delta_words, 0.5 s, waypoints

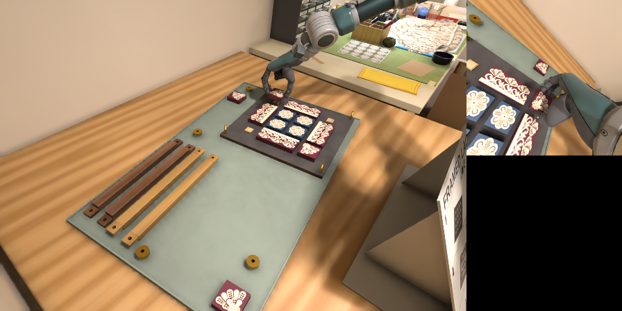R 156 459 826, 6 100 -4, -85 7 53, 44, tips 15 17 124, 24 76 125, 7 76 125, -10 42 56, -22 42 51. Base. Camera 522, 2 66 75, 100 -3 0

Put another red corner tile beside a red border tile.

R left 1 down 7 away 4 tipaway 0 close 15t501512498i499494499m500494498r500500500l501499501
